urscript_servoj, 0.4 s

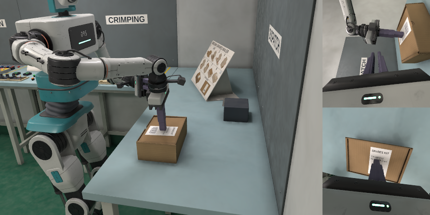R joints 84 36 -94 88 -88 75 50, 510 -143 90, 1 17 -99, 1 -99 -17, 0. L joints 4 29 -43 123 -26 -15 -36, 466 -17 207, 76 -65 7, -2 -13 -99, 12. Torso joints 388. Base. Camera 763 -1062 564, -25 89 -38, 97 25 -5
servoj([1.4707, 0.6339, -1.6396, 1.5331, -1.5420, 1.3014, 0.8755]) # right
rq_move(255) # right
servoj([0.0662, 0.5040, -0.7533, 2.1437, -0.4504, -0.2566, -0.6197]) # left
rq_move(231) # left
set_torso([0.388])
set_base([0.000, 0.000, 0.0000])

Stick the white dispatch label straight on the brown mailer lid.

servoj([1.4831, 0.7050, -1.6382, 1.6932, -1.5559, 1.3104, 0.9667]) # right
servoj([0.0573, 0.4953, -0.7439, 2.1349, -0.4603, -0.2389, -0.6195]) # left
